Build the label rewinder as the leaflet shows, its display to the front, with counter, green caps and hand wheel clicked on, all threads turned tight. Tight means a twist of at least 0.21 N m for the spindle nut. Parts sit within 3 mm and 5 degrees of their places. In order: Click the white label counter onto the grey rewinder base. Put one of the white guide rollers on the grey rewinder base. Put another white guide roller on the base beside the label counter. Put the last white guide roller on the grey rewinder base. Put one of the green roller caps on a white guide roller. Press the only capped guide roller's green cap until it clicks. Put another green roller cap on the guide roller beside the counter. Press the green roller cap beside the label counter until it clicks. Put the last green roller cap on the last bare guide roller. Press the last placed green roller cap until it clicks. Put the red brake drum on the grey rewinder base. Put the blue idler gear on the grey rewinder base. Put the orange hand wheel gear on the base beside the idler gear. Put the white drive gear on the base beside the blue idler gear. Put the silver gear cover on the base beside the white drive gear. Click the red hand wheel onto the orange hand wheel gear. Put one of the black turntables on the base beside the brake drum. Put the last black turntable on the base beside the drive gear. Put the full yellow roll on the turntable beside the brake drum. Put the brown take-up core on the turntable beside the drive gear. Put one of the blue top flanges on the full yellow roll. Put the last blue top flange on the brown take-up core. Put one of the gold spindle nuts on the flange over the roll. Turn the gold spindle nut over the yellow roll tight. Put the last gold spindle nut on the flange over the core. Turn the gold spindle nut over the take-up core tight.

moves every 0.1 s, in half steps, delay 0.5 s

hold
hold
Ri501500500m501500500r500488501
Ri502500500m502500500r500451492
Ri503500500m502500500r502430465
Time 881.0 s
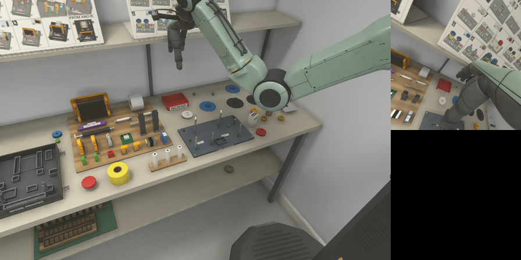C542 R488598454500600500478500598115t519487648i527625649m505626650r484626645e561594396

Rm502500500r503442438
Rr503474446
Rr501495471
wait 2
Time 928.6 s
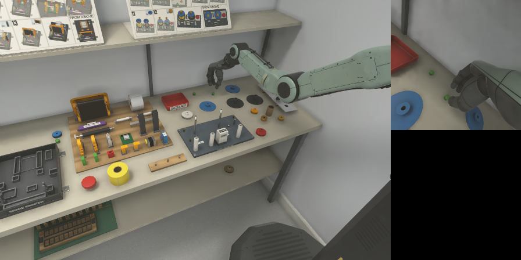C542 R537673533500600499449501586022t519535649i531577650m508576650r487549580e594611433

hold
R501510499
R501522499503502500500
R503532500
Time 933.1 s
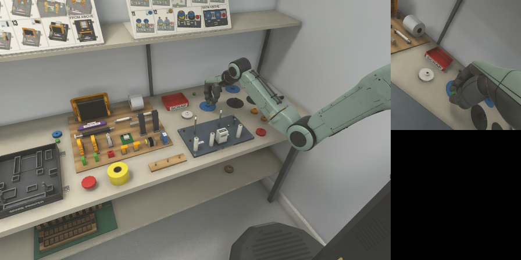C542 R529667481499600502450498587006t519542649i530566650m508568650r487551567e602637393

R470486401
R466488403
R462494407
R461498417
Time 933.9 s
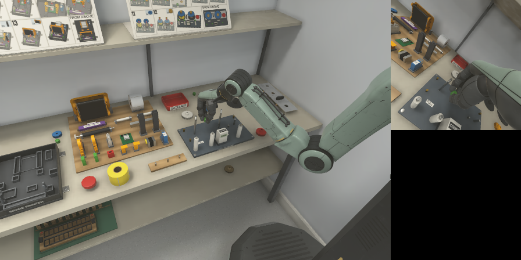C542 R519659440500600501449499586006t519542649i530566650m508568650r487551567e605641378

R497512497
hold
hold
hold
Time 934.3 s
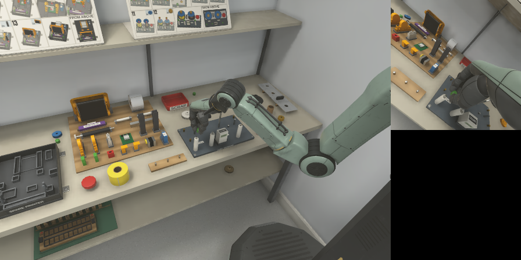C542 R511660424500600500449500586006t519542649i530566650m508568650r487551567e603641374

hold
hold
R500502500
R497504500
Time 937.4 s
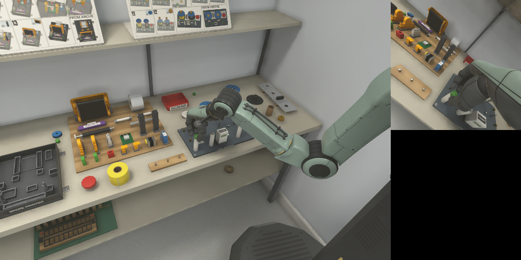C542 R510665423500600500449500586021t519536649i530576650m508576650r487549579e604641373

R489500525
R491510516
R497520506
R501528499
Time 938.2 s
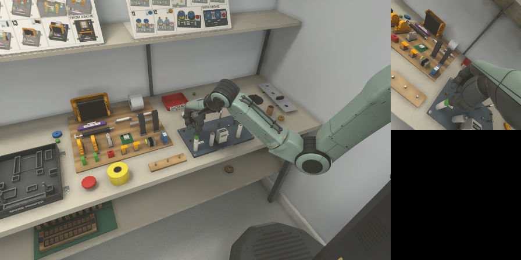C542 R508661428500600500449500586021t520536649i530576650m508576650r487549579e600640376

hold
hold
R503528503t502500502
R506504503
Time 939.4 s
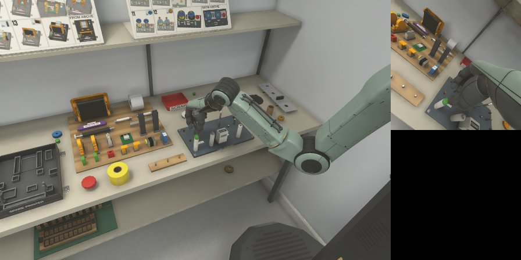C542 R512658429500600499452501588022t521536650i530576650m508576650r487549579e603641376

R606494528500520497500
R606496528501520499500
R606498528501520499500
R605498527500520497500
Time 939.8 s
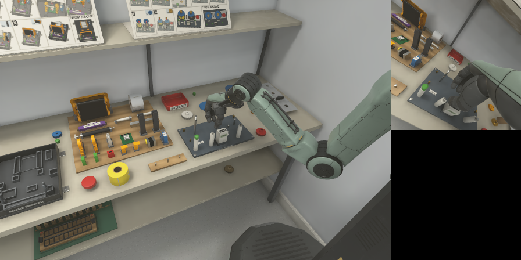C542 R533656435499600500464500593022t520536649i530576650m508577650r487549579e615643372

R606498525500520497500
R606498525501520499500
R606498522501520499500
R607500518500520497500
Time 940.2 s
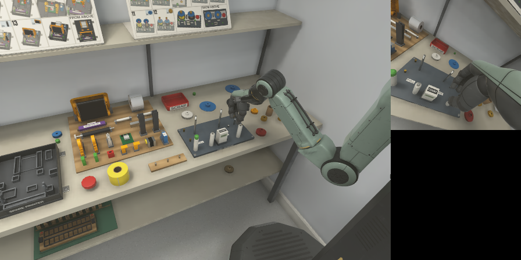C542 R557655442499600500478500598022t520536649i530576650m508577650r487549579e626644366

R609500516500522497500
R607502515501522499500
R607502512501520499500
R607502510500518497500
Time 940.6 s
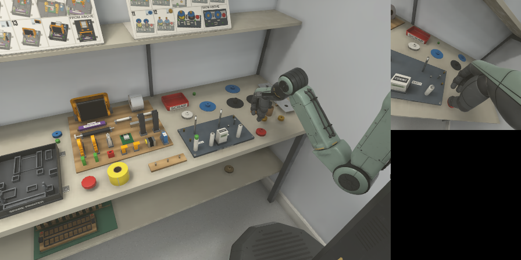C542 R580655447499600500493500600022t520536649i530576650m508577650r487549579e631644359

R602502508501518496500
R600504509503520497500
R599504506501520499500
R601502504500518497500
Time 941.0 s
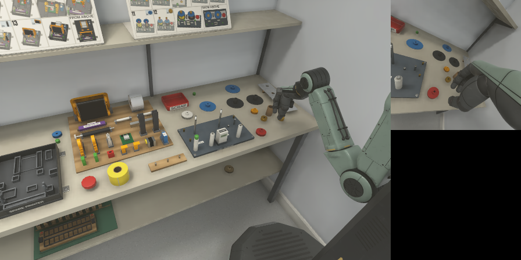C542 R604655450499600499509501600022t520536649i530576650m508577650r487549579e631643351

R598502504500518497500
R592502505500518497500
R580502504500514497500
R564502503500510497500
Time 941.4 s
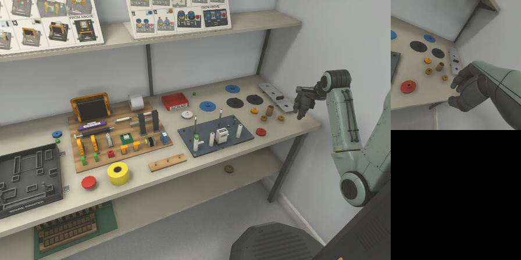C542 R626655452499600500523500597022t520536649i530576650m508577650r487549579e626642348

R544502505500508500500
R526500501
R513500501500502497500
hold
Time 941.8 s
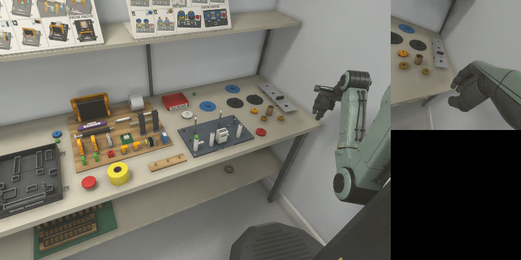C542 R647656452499600500535500594022t520536649i530576650m508577650r487549579e623643352

hold
hold
B500500501
B500500505
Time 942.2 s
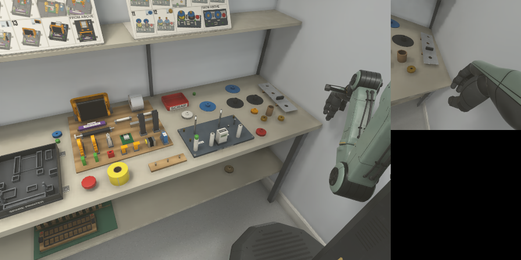C542 R655656453499600500539500592022t520536649i530576650m508577650r487549579e622643354

B500500510
B500500515
B500500520
B500500525
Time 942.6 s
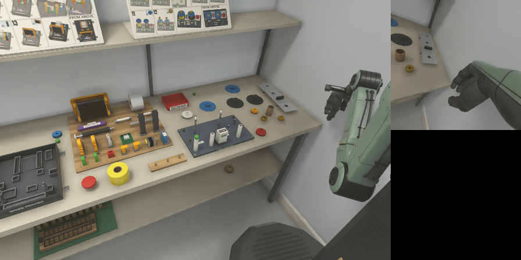C542 R655656453500600500539500592022t520536649i530576650m508577650r487549579e622643354

B500500530
B500500534
B500500539
R497500500 B500500543
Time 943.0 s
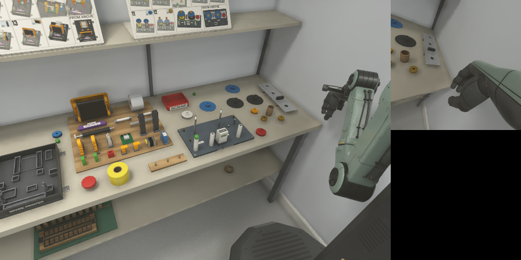C542 R651656454500600500535500593022t520536649i530576650m508577650r487549579e622643354

B500500547
B500500550
B500500554
B500500557
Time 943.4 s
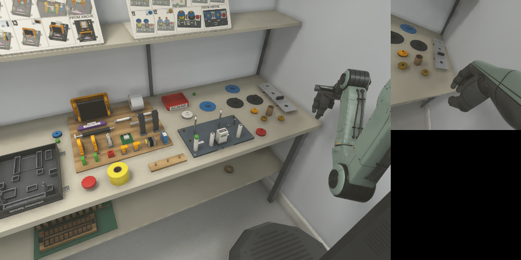C542 R639656455500600500526500597022t520536649i530576650m508577650r487549579e621643353

B500500560
B500500562
B500500564
B500500566
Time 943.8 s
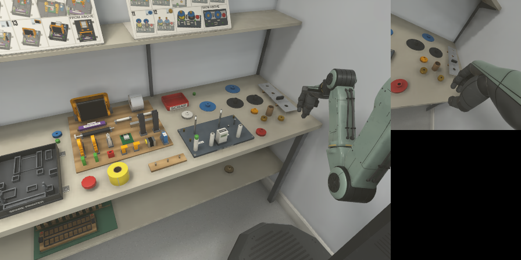C542 R622656455500600500510500599022t520536649i530576650m508577650r487549579e620643351

B500500568
B500500569
B500500569
B500500569
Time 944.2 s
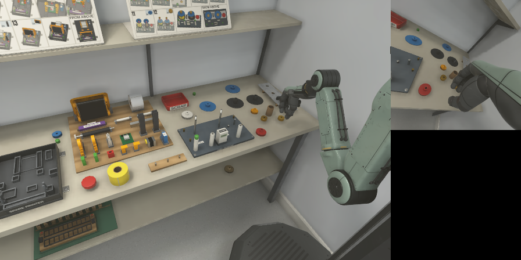C542 R602656452500600500491500600022t520536649i530576650m508577650r487549579e620643349

B500500570
B500500570
B500500569
B500500567
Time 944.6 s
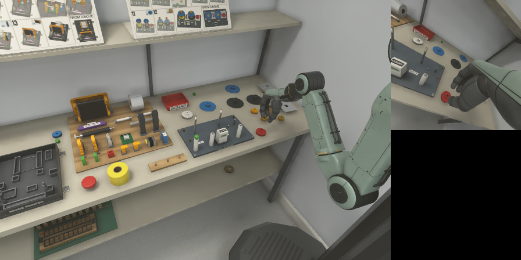C542 R580656443500600500471500596022t520536649i530576650m508577650r487549579e619643347

B500500566
B500500564
B500500562
B500500559
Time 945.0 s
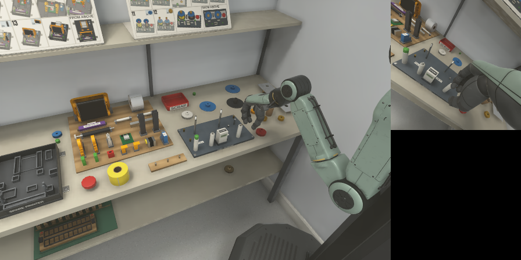C542 R560656430500600500451500587022t520536649i530576650m508577650r487549579e619643344

B500500557
B500500553
B500500550
B500500546
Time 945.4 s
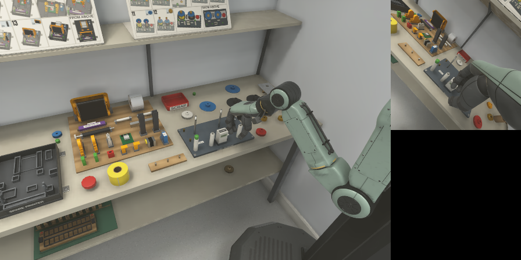C542 R547656416500600500436500577022t520536649i530576650m508577650r487549579e620643342

B500500542
B500500538
B500500533
B500500529
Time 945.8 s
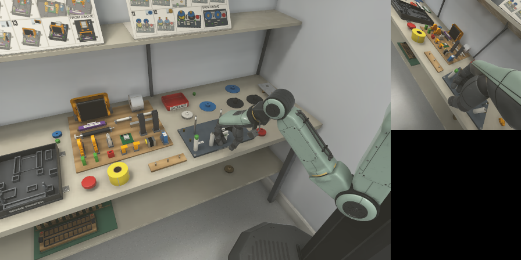C542 R535656399500600500423500564022t520536649i530576650m508577650r487549579e621643340

R502500501 B500500524
B500500519
B500500514
R499500502 B500500509
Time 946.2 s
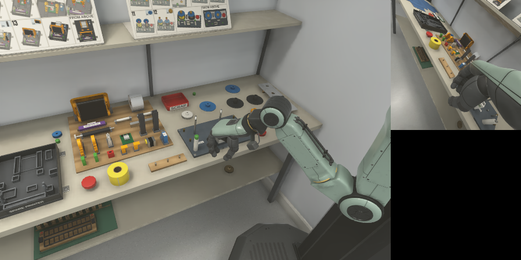C542 R529656387500600500416500554022t520536649i530576650m508577650r487549579e621643339

B500500504
B503500501
B510500500
B518500500
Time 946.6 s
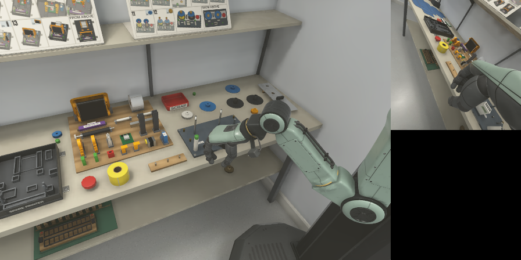C542 R527656381500600500413500549022t520536649i530576650m508577650r487549579e622643338

B526500500
B533500500
B540500500
B546500500
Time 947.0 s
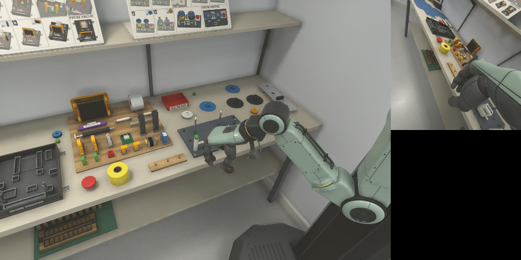C542 R526656381500600500412500548022t520536649i530576650m508577650r487549579e621643338

B551500501
B555500501
B559500501
B561500501
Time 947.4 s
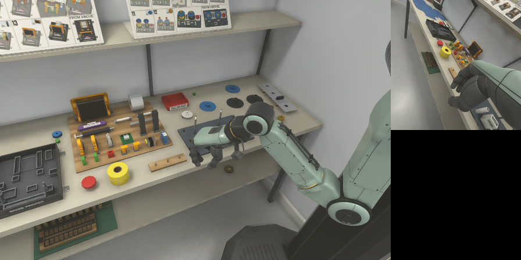C542 R511656379500600500412500548022t520536649i530576650m508577650r487549579e606643336

B562500501
B561500500
B560500500
B558500501
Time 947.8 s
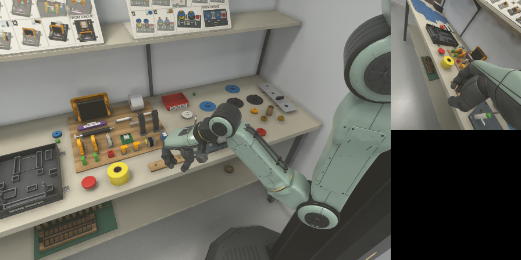C542 R487656375500600500412500548022t520536649i530576650m508577650r487549579e582643333

B555500501
B551500501
B546500500
B539500500
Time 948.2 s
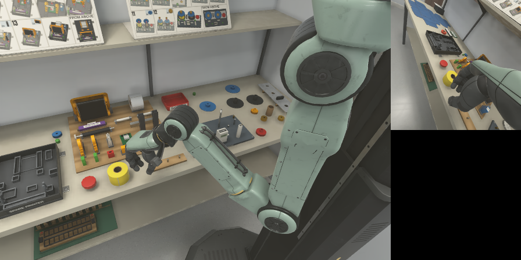C542 R460656372500600500412500548022t520536649i530576650m508577650r487549579e555643330

B533500500
B526500501
B518500501
B509500500
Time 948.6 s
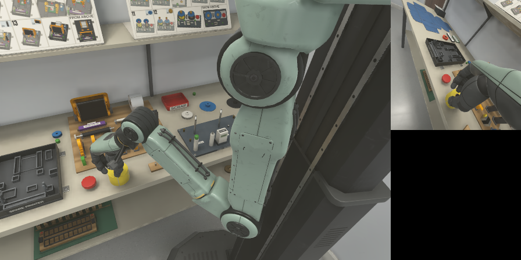C542 R439656369500600500412500548022t520536649i530576650m508577650r487549579e537643328

B503500498
B500500491
B499500481
B500500470
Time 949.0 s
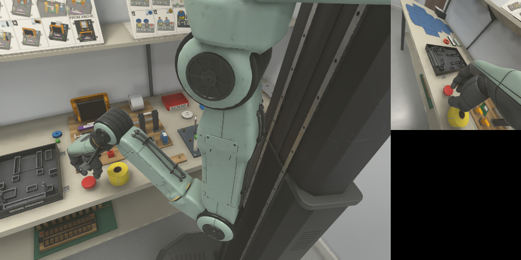C542 R425656367500600500412500548022t520536649i530576650m508577650r487549579e521643326

R499500502 B500500460
R501500503 B500500452
B500500447
B500500442
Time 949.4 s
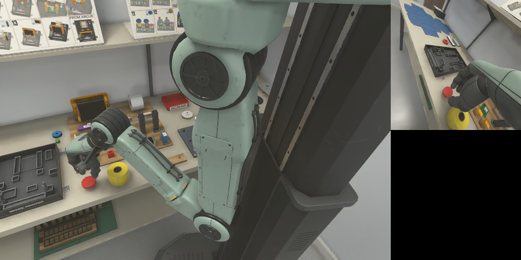C542 R426656369500600500413500549022t520536649i530576650m508577650r487549579e520643326

B500500439
B500500438
B500500438
B500500440
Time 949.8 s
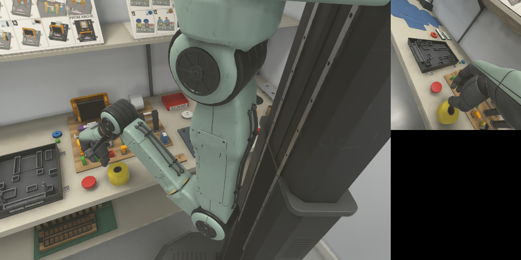C542 R432656384500600500421500561022t520536649i530576650m508577650r487549579e519643327

B500500445
B500500451
B500500458
B500500467
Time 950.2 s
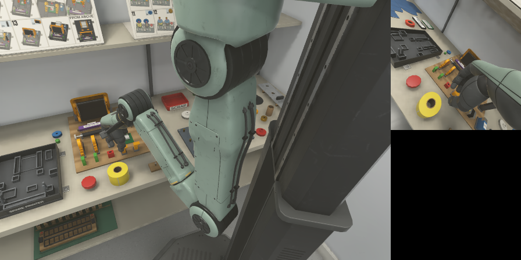C542 R443656402500600500434500575022t520536649i530576650m508577650r487549579e518643329

B500500477
B500500488
R498500498
hold
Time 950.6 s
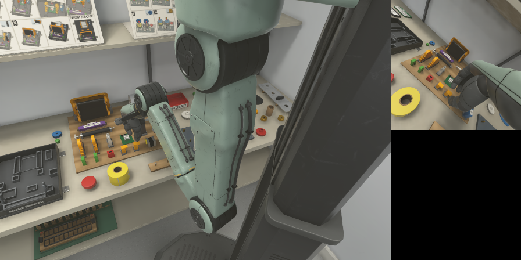C542 R454656413500600500445500584022t520536649i530576650m508577650r487549579e517643330

hold
hold
R519504516
R539510533
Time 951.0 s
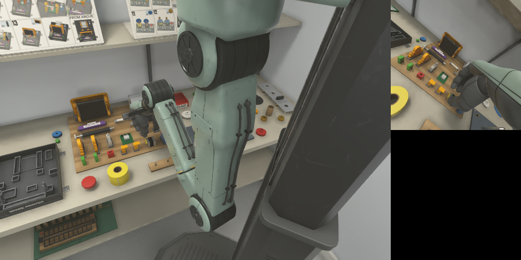C542 R459656417500600500450500587022t520536649i530576650m508577650r487549579e517643331

R556516549
R565518560
R569518568
R568520572
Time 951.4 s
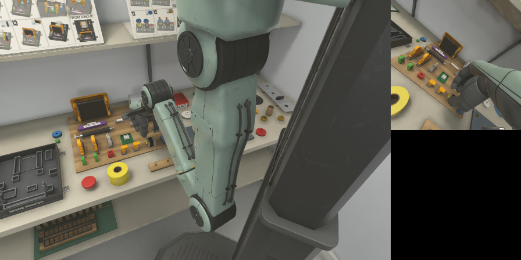C542 R460656418500600500450500587022t520536649i530576650m508577650r487549579e517643331

R566520578
R561520581
R555520585
R551520587
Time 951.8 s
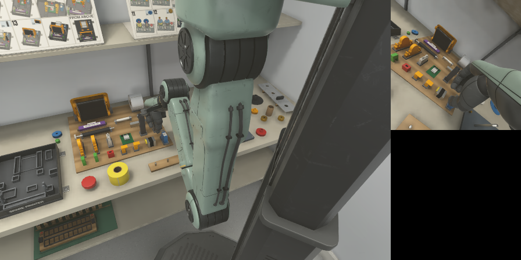C542 R474660431500600500450500587022t520536649i530576650m508577650r487549579e513644334

R547520590502502498500
R540518592502504498500
R536518593502508500500
R532518595500512500500
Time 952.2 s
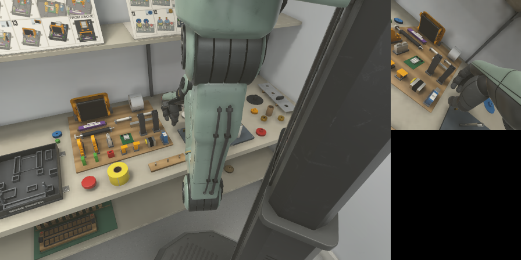C542 R486664446500600500450500587022t520536649i530576650m508577650r487549579e511644343

R532518597502512498500
R530516597502512498500
R528514597502512500500
R528512599502514500500
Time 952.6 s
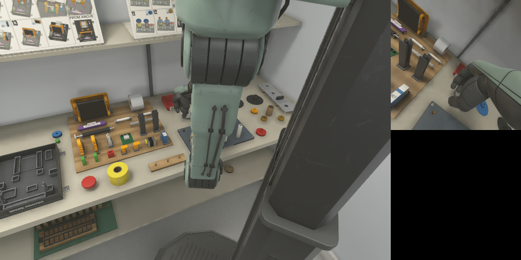C542 R497669469500600500453500588022t520536649i530576650m508577650r487549579e512641364

R524510598502514498500
R520504600502512498500
R514496599504512498500
R510488599504512498500
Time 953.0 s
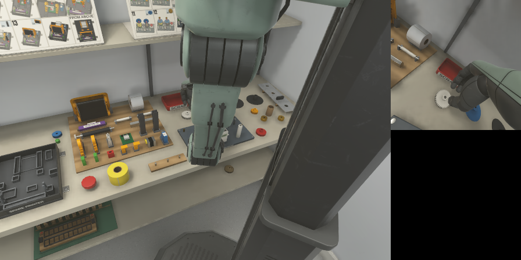C542 R504673490500600499461501592022t520536649i530576650m508577650r487549579e514636382

R503484589502512500500
R498482576502510500500
R496496554
R493508532504504498500
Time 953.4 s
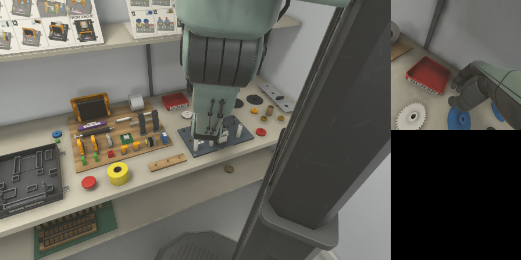C542 R509674510500600499468501595022t520536649i530576650m508577650r487549579e516628396

R495514514
R496512504
R498506502
R498502500500500500500
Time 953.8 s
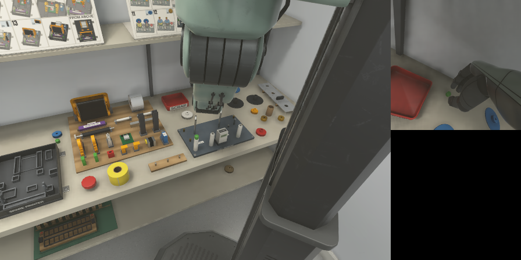C542 R511672529500600499476501597022t520536649i530576650m508577650r487549579e517612415

hold
hold
hold
R500510498
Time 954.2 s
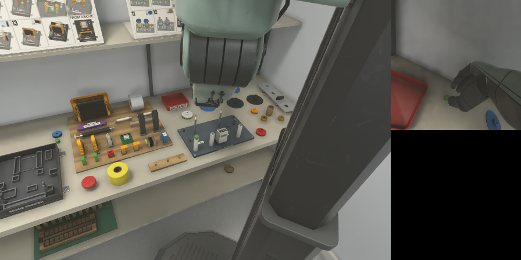C542 R510674531500600500477500597022t520536649i530576650m508577650r487549579e516611417

R500522498
R500530500
R500532500
R500530500
R500526498
R500518500
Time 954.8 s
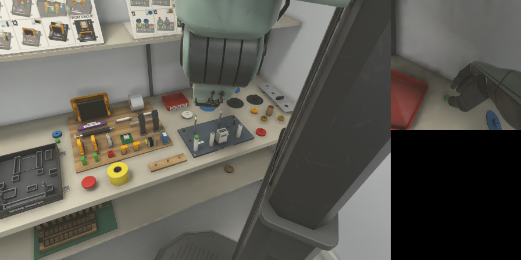C542 R510676530500600500477500597022t520536649i530576650m508577650r487549579e516610417

R500512500
R500506500
hold
hold
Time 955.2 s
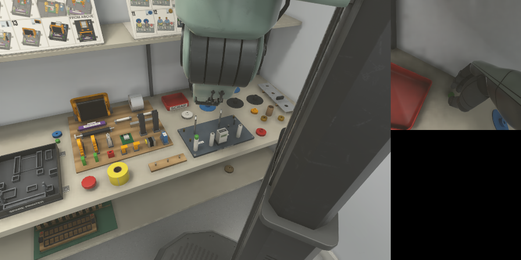C542 R510682531500600500477500597022t520536649i530576650m508577650r487549579e516609418

Rt500504500i500496500m500497500
Rt500505500i500495500m500495500
Rt500505500i500494500
Rt500505500i500494500m500495500
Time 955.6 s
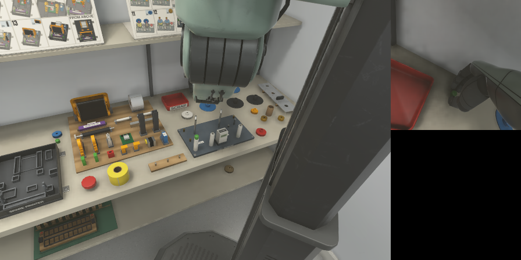C542 R510685531500600500477500597022t520536649i530576650m508577650r487549579e516608419

Rt500505500i500494500m500495500
R500500500t499500500m500495500
Rt500504498i500497499m500499499
Rt501511496i499496498m500497498r500500498
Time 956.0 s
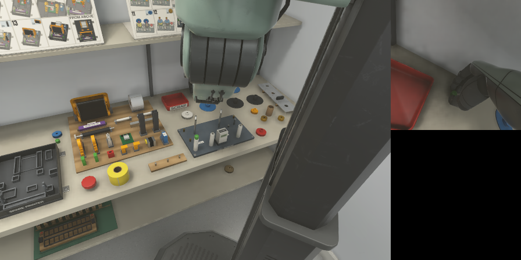C542 R510685531500600500477500597015t520539649i530572650m508573650r487549579e516608419

Rt502518494i499494497m500495497r500500496
Rt502518495i498492497m500493497
Rt501516495r500500497
Rr500500497
